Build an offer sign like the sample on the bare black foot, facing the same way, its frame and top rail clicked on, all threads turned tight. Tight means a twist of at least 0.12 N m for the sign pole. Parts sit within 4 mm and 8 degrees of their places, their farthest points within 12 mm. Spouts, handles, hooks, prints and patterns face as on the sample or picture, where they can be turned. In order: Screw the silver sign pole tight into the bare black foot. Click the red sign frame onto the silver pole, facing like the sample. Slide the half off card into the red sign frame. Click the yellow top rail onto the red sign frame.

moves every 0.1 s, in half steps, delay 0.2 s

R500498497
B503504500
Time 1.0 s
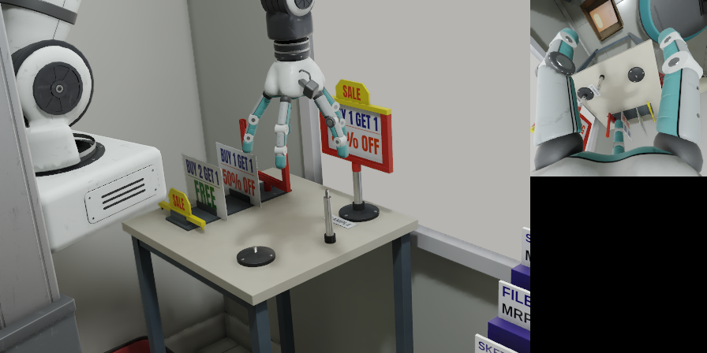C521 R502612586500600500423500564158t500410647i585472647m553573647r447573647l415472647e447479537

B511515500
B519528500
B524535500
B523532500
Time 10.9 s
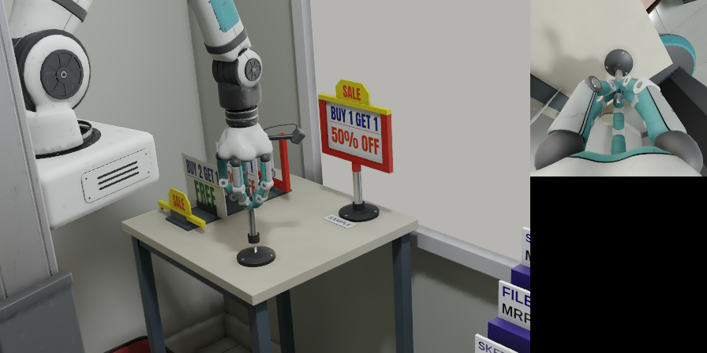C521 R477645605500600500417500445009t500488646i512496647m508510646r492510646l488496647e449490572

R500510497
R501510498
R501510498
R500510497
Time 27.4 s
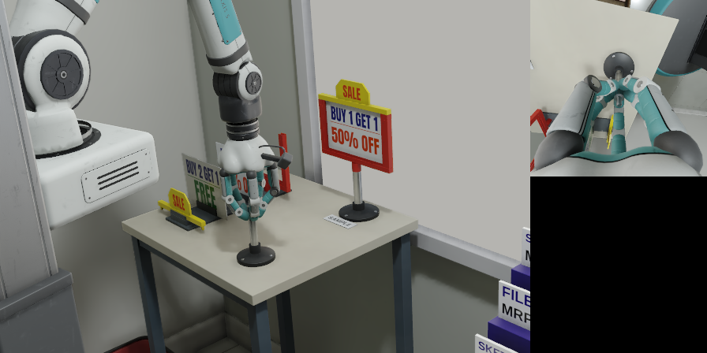C521 R477651605500600500402500521009t500488645i512495647m508510646r493511646l488497646e452494575

R500498500500608500500
R500498500500608500500
R500496500502608501500
R500496500502608501500i480509486l519504487
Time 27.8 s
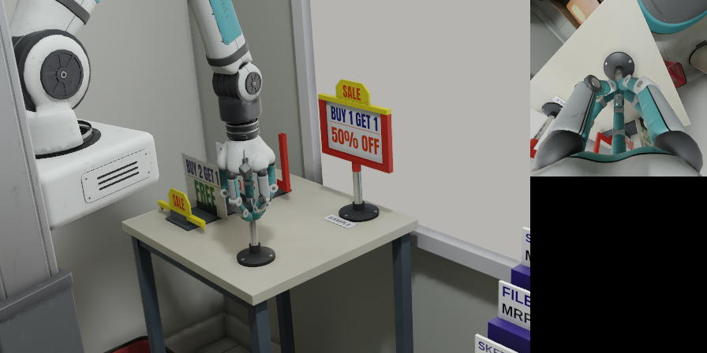C521 R477651605500600500446500584009t500488646i512495647m508510646r493510646l489497646e452494575

R500498500501608498500
R500498500500608500500
R500496500502608501500
R501498498502608501500
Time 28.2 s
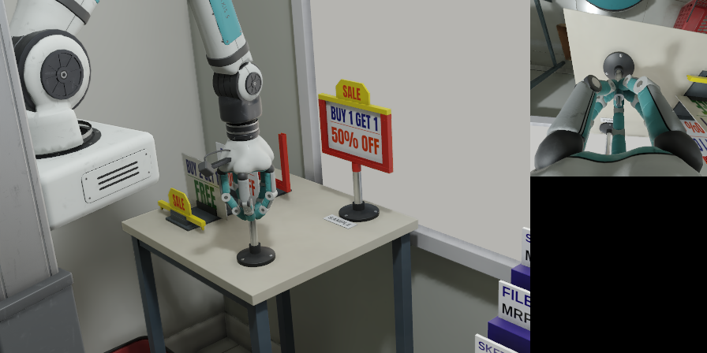C521 R477651605500600500523500597009t500488646i512495647m508510646r493510646l488496646e452494575

R500498500501608498500
R500496500500608500500
R500496500500608500500
R502498501500608500500i480510486m487485488r510482487l520503487
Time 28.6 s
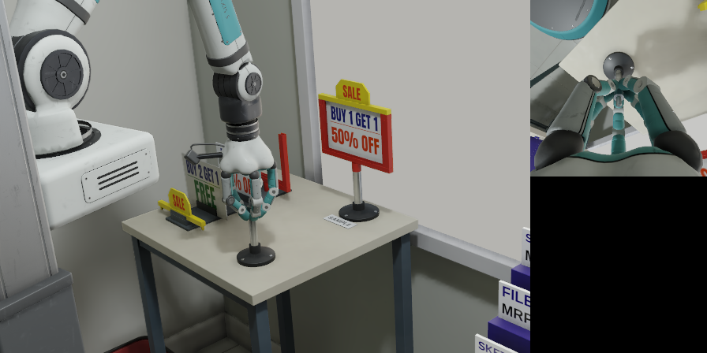C521 R477651605500600500586500552009t500488646i512495646m508510646r493510646l488496646e452494575

R500498500501608498500
R501496498503608500500
R501496498502608501500
R501498498500608500500
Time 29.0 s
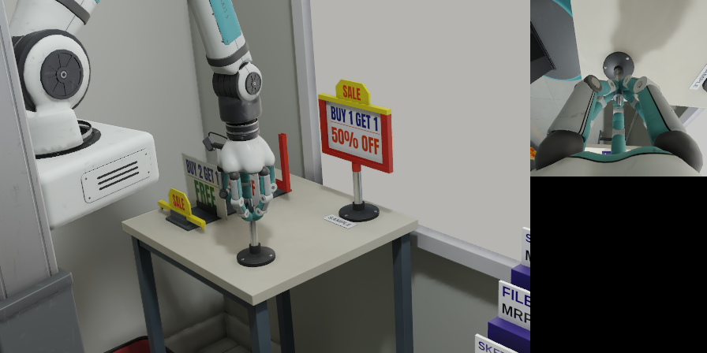C521 R477651605500600500597500475009t500488646i512495646m507510646r492510646l488496646e452494575

R501498498500608500500
R500496500501608498500
R501496498500608500500
R501498498502606501500
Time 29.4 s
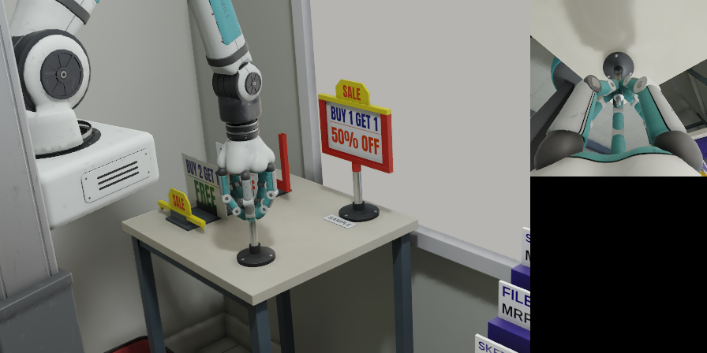C521 R477651605500600500541500409009t500488646i512496646m507511646r492510646l488496646e452494575

R501498498503606500500
R501496498501590498500t500508496i487506492m493490493r507489493l513503493
R500496500500548500500t500501499i498501499m499498499r501498499l502500499
Rt500499500i501500500m500501500r500501500l499500500
